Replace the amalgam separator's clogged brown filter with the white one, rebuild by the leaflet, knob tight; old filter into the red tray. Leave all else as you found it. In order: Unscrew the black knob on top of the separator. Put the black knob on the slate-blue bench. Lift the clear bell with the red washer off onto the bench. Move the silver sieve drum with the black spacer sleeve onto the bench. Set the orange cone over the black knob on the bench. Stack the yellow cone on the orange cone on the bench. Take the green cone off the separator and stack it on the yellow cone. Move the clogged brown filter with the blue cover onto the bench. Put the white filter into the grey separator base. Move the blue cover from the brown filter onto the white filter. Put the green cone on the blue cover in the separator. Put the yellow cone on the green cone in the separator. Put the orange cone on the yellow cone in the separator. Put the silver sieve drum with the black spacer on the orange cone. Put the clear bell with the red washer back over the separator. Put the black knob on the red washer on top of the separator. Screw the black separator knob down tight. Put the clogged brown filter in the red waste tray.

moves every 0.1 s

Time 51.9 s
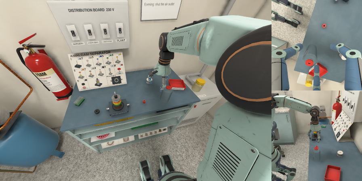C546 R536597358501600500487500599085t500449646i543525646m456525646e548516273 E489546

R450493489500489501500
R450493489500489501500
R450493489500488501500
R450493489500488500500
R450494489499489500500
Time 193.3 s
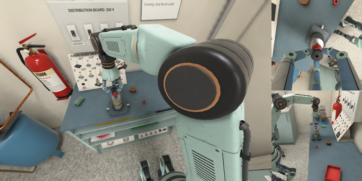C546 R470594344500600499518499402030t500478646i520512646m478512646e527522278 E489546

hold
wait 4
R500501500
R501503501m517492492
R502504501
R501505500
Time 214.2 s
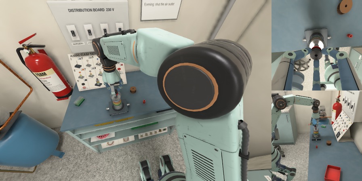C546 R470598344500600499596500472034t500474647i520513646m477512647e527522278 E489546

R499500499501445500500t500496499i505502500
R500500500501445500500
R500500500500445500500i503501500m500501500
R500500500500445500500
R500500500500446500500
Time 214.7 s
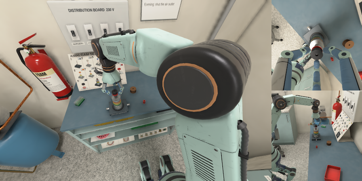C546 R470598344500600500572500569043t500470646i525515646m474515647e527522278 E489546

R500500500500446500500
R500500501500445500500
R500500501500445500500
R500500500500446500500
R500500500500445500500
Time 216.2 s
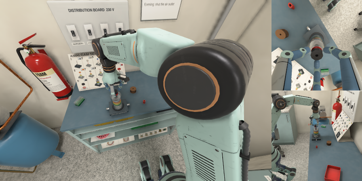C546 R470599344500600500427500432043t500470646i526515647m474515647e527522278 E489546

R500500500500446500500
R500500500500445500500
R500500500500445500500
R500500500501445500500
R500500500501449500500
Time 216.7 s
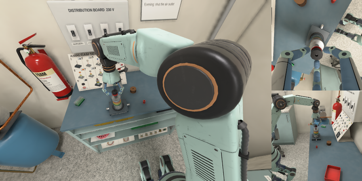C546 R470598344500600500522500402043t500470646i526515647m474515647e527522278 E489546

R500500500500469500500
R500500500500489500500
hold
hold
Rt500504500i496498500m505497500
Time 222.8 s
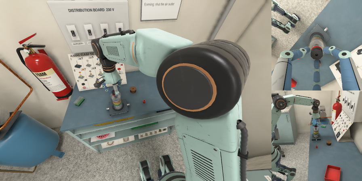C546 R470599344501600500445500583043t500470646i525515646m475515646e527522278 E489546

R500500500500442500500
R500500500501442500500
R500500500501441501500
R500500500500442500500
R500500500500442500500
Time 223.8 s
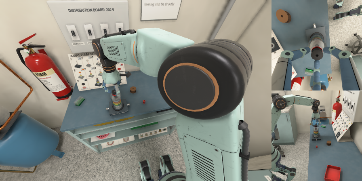C546 R470599344499600500465500406043t500470646i525515646m475515646e527522278 E489546

R500500500500466500500
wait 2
R500500500500500500500
hold
Rt500504500i496498500m503498500
hold
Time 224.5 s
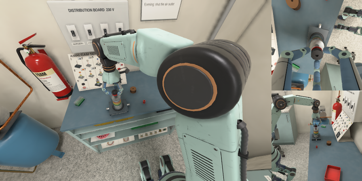C546 R470599344500600499495499400041t500471646i525514646m475515646e527522279 E489546

Rt500504500i496498500m503498500
Rt500504500i496498500m503498500
Rt500504500i496498500m503498500
Rt500504500i501500500m499500500
Rt500502499i495497498m504498498
Rt500510495i485491492m515492493
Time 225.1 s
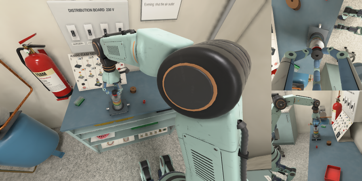C546 R470599344500600499495499400033t500477646i521512647m478513646e527522278 E489546

R500501500500504500500t500517491i476486486m524486487
R500500500500525500500t500520490i474485484m526485485
R500500500500547500500t500519491
R500500500500556500500m524485486
R500500500500558500500i473487485
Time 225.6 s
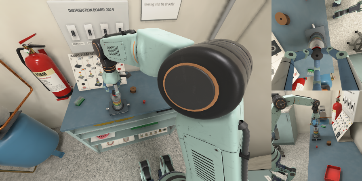C546 R470599344499600500440500420029t500479645i520510646m481512645e527522278 E489546

R500500500500558500500
R500500501499559500500
R500500501499559500500
R500500501500558500500
R500500501500558500500
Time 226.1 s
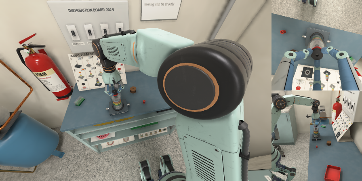C546 R470599344500600501402500519029t500479645i521510646m481512645e527522278 E489546

R500500501500559500500i472488484m522484486
R500500501500559500500
R500500501499556500500
R500500501499542500500
R500500501500527500500
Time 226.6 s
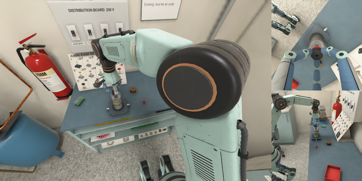C546 R470599344501600500463500593029t500478646i520510646m481512645e527522279 E489546

R500500501500520500500
R501500501500518500500
R501500501500518500500i472489484
R501500501500518500500
R501500501500519500500
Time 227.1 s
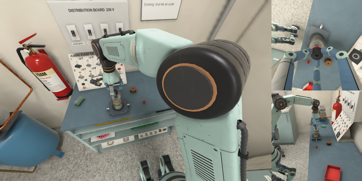C546 R470599344500600500498500600029t500478646i520510646m481512645e527522279 E489546

R501500501500518500500
R501500501500518500500
R501500501500519500500i472490484m522484486
R501500501500519500500
R501500501500518500500
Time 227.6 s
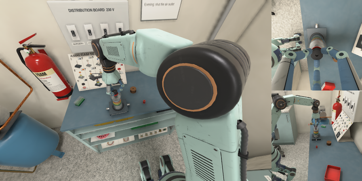C546 R470599344500600500533500594029t500478646i520510646m481512645e527522279 E489546

R501500501500518500500
R501499501500518500500
R501499501500518500500
R501500501500519500500
R501500501500519500500m521483486
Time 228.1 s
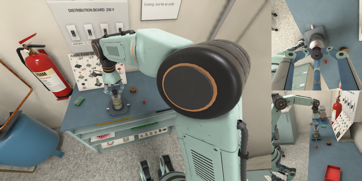C546 R470599344500600500563500578029t500478646i520510646m481512645e527522279 E489546

R501499501500519500500i471491484
R501499502500519500500
R501500501500518500500
R501500501500514500500t501520490i471493485m520482487
R501499501500509500500
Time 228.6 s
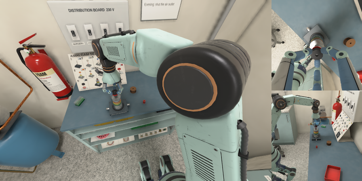C546 R470599344500600500584500554029t500478646i521509646m482513645e527522279 E489546

R501499501500507499500
R501500501500507499500
R501500501500507500500t501520490i470494484m519480486
R501499502500507500500
R501499501500507500500
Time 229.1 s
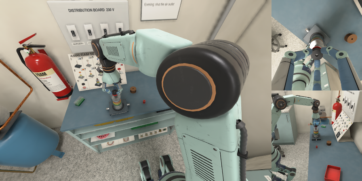C546 R470599344501600499590500544029t500478646i521509646m482513645e526523279 E489546

R501500501500507500500
R501500501500507500500t501520490i469495484m518479486
R501499501500507500500
R501499501500507500500
R500500500500500500500
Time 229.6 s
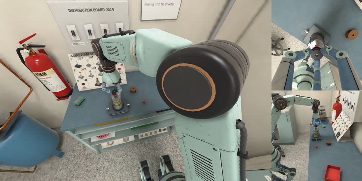C546 R470599344500600499594500533029t500478646i520509646m482513645e527523279 E489546

Rt501520490i469497484m518477486
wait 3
Rt501518491i472493485m519482487
R501500500500501500500t500508497i488497496m509491496
Rt500499500i500501500m499500500
R500498500t500498500i502502500m498501500
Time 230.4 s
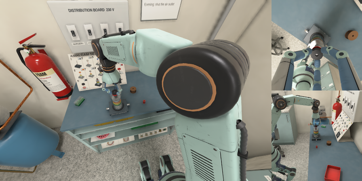C546 R470599344500600499593500537032t500476646i522509646m481514646e526522279 E489546

R500489500t500496500i503503500m496502500
R501479501t500487500i510508500m488505500
R504473506t500480500i517512500m482509500
R507474512500497500500t500484500i514510500
R511487520500481500500m491504500
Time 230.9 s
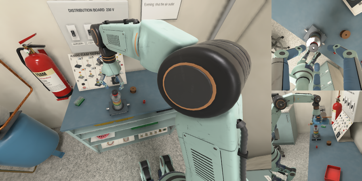C546 R472587347500600500591500541070t500457646i537521646m463522646e527522279 E489546

R516501527500465500500i503502500
R521510535500458500500
R525514541501456500500
R526516543501454500500
R526516543501453500500
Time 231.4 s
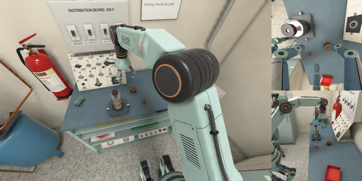C546 R485594368500600499532501595073t500455646i539522646m462522646e527530290 E489546

R525518542501451500500
R524522540501451500500
R520530533501463500500
R515538525501477500500
R508545515501489500500
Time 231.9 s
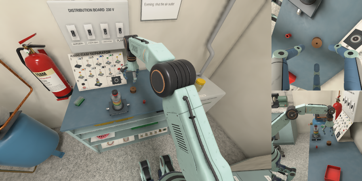C546 R496610386500600499466500594073t500455646i539522646m461522646e528543304 E489546

R504547507
R501539502
R500528500
R500519500
R500511500
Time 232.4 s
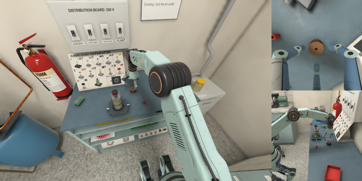C546 R497627387500600500466500594073t500455646i539522646m461522646e528547307 E489546

R500505500
hold
hold
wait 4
R500510499
R500520498500499500500
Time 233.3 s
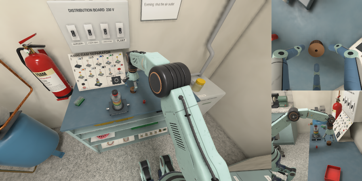C546 R496631386500600500465500594073t500455646i539522646m461522646e528547307 E489546

R500520498
R500513499
R500506500
hold
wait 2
Rt500505500i496498500m504498500
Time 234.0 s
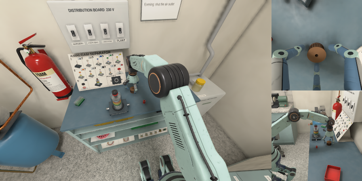C546 R496636386500600500465500594073t500455646i539522646m461522646e527548308 E489546

hold
Ri496498500
Rt500504500i496498500m504498500
Rt500504500i496498500m504498500
Rt500504500i496498500m504498500
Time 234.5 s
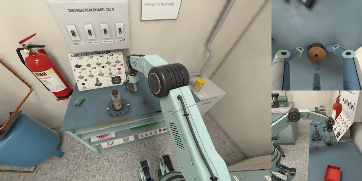C546 R496636386500600500465500594061t500462646i534519647m467519646e527548308 E489546

Rt500504500i496498500m504498500
Rt500504500i496497500m504498500
Rt500504500i496497500m503498500
Rt500504500i496498500m503498500
Rt500499500i499500500m499500500
Rt500505499i492496498m507495498
Rt500512496i485491494m515491494
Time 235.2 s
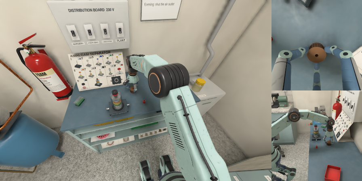C546 R496636386500600500465500594050t500467646i528516647m471517646e527548308 E489546

Rt500517494i480488491m521488491
R500494500m520489492
R500483500
R503474500
R509468500
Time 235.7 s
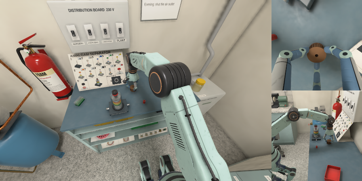C546 R497629386500600500465500594047t500469646i527515646m473516646e528546307 E489546

R518470501500502500500
R529481501500506500500
R538491502500508500500
R546497502500509500500
R550500502500509499500
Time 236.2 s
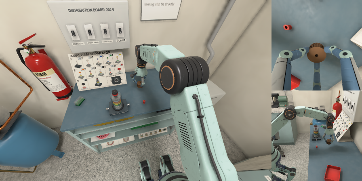C546 R514620387500600500475500597047t500469646i527515646m473516646e536540304 E489546

R551500503500509499500
R551501503500510500500
R552501503500510500500
R552500502500509499500
R551500502500509499500
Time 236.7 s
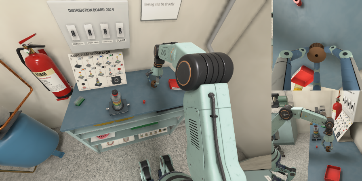C546 R543620388500600501493499600047t500469646i527515646m473516646e547537303 E489546

R551501502500509500500
R552501503499510500500
R551501503499510499500
R551500503500509499500
R550500502501509500500
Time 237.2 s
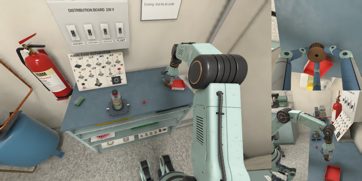C546 R571621389500600500511500599047t500469646i527515646m473516646e559539305 E489546

R549501502500509500500m518488493
R542501502500507499500
R532500502500506499500
R521499501500504499500
R513500501500502500500
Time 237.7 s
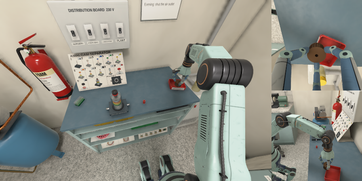C546 R591621390500600500524500597047t500469646i527515646m473516646e568543307 E489546

R507500501
R502500500
R500500500500500499500
hold
hold
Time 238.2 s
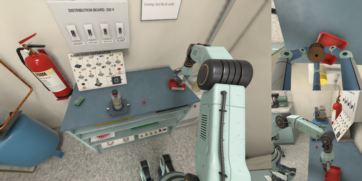C546 R593621390500600500524500597047t500469646i527515646m473516646e569544308 E489546

B504498500
B515494500
B526490500
B530488500
B523491500
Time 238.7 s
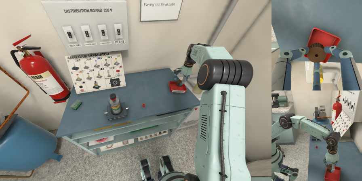C546 R593621390500600500524500597047t500469646i527515646m473516646e569544307 E489546

B510496500
R499497496
hold
hold
hold
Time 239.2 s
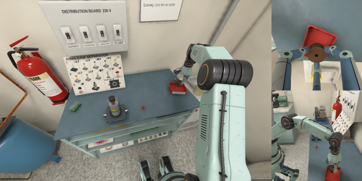C546 R593621390500600500524500597047t500469646i527515646m473516646e568543308 E489546

hold
hold
R499505502
R498511505
R499518506
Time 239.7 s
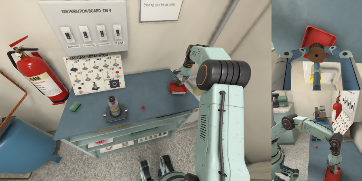C546 R593623391500600500524500597047t500469646i527515646m473516646e568545309 E489546

R499524504
R499524502
R500519501
R500513500
R500509500
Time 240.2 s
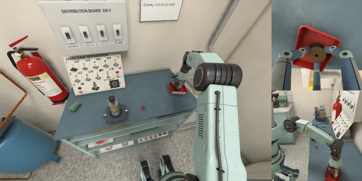C546 R593634392500600500524500597047t500469646i527515646m473516646e569549311 E489546

R500504500
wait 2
Rt500508498i490494497m510494497
Rt500501500i499500500m501500500
Rt500498500i502501500m498501500
R500500500t500496500i503502500m497502500
R500488500t500494500i506503500m495503500
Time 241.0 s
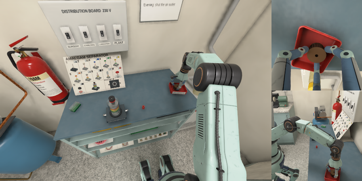C546 R592634392500600500524500597053t500465646i530517646m470518646e569549311 E489546

R500473499t500494500i506503500m495503500
R499462495t500497500i504502500m497502500
R498458490
R497457486
R496459484
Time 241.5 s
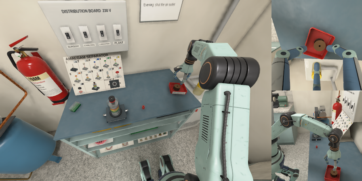C546 R592613388501600500524500597063t500461646i534519646m466520646e567540305 E489546

R496467487
R498477491
R499485494
R499491496
hold
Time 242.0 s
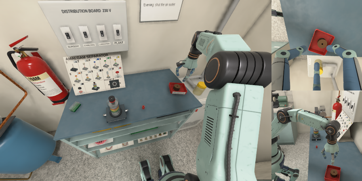C546 R590603384501600500524500597063t500461646i534519646m466520646e566534300 E489546

R500499500
R500500500
hold
hold
hold
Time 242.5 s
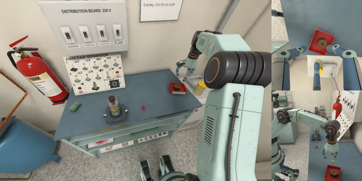C546 R590603384500600500524500597063t500461646i534519646m466520646e566534300 E489546

hold
hold
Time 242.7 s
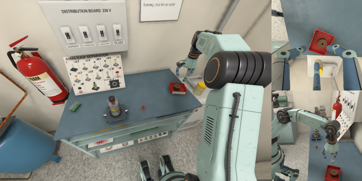C546 R590603384500600500524500597063t500461646i534519646m466520646e566534300 E489546

hold
hold
hold
hold
hold
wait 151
done
